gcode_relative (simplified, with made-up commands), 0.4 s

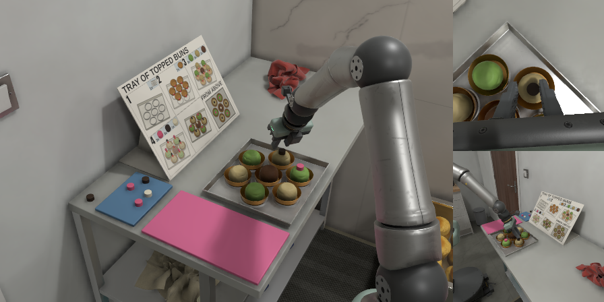R 533 -360 83, 40 -24 -88, -52 -85 0, 30. Base. Camera -30 603 863, 50 -63 -59, -78 -62 0

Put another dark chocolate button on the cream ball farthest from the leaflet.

G91 G1 X36.1 Y71.0 Z32.3 A2.1 B3.3 C-2.0 S34.8
